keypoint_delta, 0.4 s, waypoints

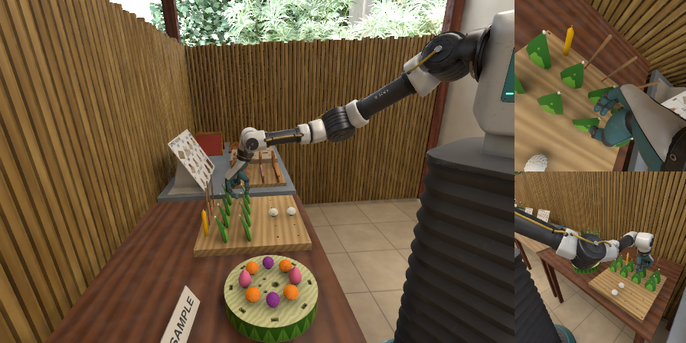R -81 408 907, 27 96 1, -96 27 -4, 27, tips 15 26 124, 24 68 126, 7 68 125, -10 40 66, -21 39 60. Base. Camera 493, -1 33 94, 100 4 0

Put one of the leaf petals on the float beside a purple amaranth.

R512536500491504502509498502t500505500i500493500m500495500r500500499l500499500 B500500500
